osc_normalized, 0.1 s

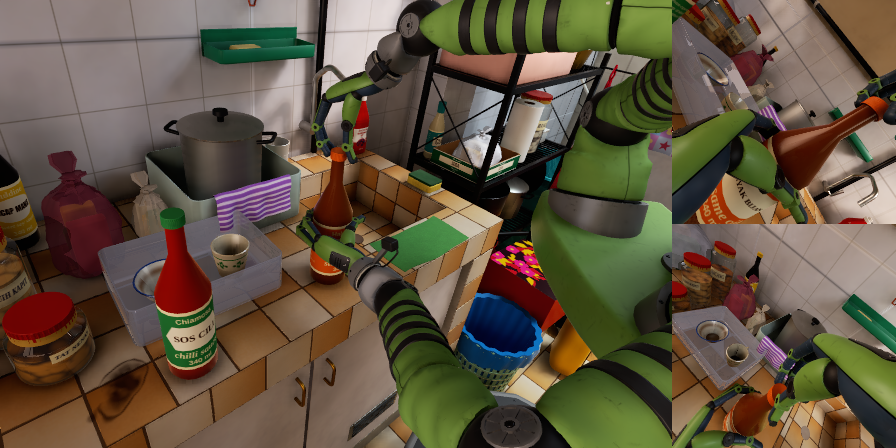R 585 -134 299, 0 0 -100, 89 -46 0, 32, tips 13 16 147, 24 64 145, 6 62 144. L 577 -146 145, 4 -100 0, -100 -4 0, 83, tips 14 9 144, 23 -89 144, 6 -89 144. Camera 571 583 607, 1 -84 -55, -99 -7 9

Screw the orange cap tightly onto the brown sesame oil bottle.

[0.002, -0.003, 0.000, 0.005, -0.001, 0.192, 0.36, 0.003, -0.016, 0.000, 0.000, 0.019, 0.002, 0.000, 0.024, 0.000, 0.000, 0.000, 0.000, 0.000, 0.000, 0.000, -0.15, 0.000, 0.000, 0.000, 0.000, 0.000, 0.000, 0.000, 0.000, 0.000]
